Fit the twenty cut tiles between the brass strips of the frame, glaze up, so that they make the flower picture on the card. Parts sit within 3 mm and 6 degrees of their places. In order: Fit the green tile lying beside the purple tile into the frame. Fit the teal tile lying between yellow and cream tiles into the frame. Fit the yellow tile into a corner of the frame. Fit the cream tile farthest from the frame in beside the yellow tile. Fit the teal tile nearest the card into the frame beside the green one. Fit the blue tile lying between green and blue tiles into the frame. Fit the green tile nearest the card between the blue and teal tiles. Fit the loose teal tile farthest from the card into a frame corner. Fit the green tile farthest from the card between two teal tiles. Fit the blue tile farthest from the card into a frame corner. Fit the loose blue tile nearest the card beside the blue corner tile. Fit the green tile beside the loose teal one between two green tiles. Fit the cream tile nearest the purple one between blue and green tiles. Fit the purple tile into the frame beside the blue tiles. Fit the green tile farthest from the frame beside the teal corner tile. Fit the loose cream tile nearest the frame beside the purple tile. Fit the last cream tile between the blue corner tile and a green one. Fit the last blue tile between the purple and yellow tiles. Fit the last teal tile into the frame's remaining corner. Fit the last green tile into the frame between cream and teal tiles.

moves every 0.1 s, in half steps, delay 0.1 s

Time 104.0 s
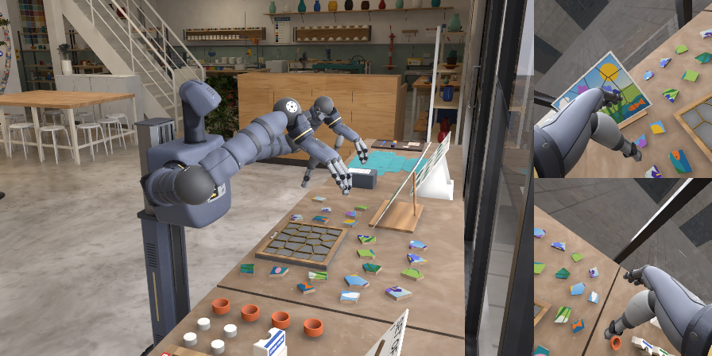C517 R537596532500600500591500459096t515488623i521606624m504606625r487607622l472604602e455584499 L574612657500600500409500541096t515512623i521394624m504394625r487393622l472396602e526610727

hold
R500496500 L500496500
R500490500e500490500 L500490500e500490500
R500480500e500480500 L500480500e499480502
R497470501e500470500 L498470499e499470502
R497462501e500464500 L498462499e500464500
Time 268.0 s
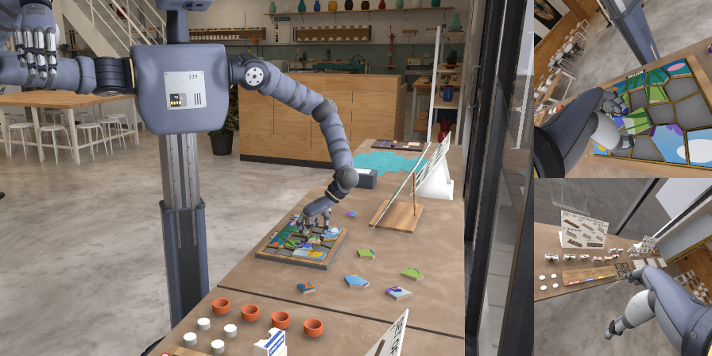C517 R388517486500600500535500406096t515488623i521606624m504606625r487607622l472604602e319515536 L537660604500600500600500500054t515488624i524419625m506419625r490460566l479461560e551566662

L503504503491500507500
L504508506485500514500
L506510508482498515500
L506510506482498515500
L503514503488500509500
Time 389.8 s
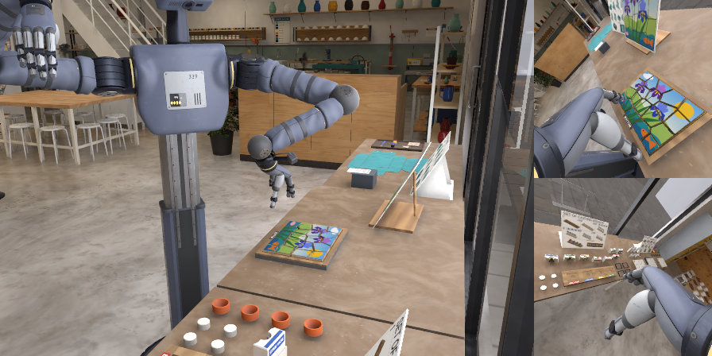C517 R388517486500600500535500406096t515488623i521606624m504606625r487607622l472604602e319515536 L510628595500600500447500415096t515512623i524394624m507393625r490459566l479461559e559549602

done
